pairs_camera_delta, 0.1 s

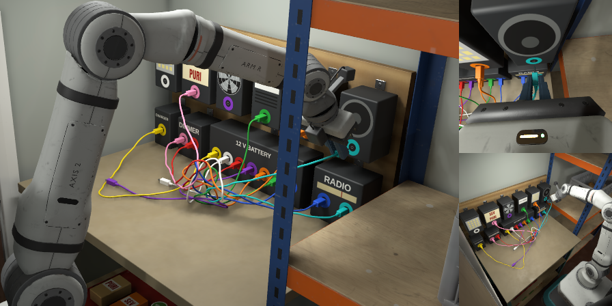R 223 -5 1197, 40 58 71, 70 31 -64, 11. Camera 667, 4 -92 -40

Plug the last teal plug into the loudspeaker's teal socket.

position x=+4 y=+0 z=+3 rotation rx=+0.0 ry=-0.3 rz=-0.2 grip=-11
